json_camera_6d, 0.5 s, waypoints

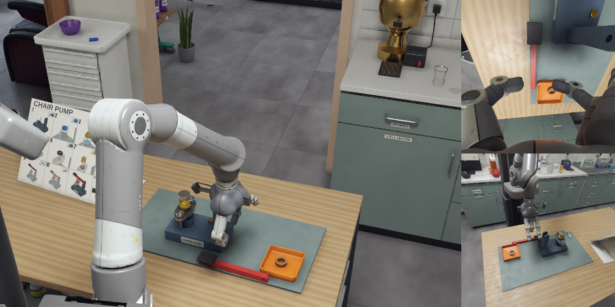R -3 218 1708, 4 78 62, 38 -59 71, 47, tips 0 -37 158, 30 124 157, 0 34 160, -30 125 157. Camera 1285, -1 -83 -55
{"arm": {"position": [-0.003, 0.218, 1.708], "rotation": [-0.923, -0.210, 0.322, 0.383, -0.586, 0.714], "gripper": 0.047, "thumb": [0.000, -0.037, 0.158], "index": [0.030, 0.124, 0.157], "middle": [0.000, 0.034, 0.160], "ring": [-0.030, 0.125, 0.157]}}

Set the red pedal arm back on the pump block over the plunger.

{"arm": {"position": [-0.001, 0.313, 1.770], "rotation": [-0.918, -0.215, 0.332, 0.393, -0.585, 0.709], "gripper": 0.047, "thumb": [0.000, -0.037, 0.158], "index": [0.030, 0.124, 0.158], "middle": [0.000, 0.034, 0.160], "ring": [-0.030, 0.125, 0.157]}}
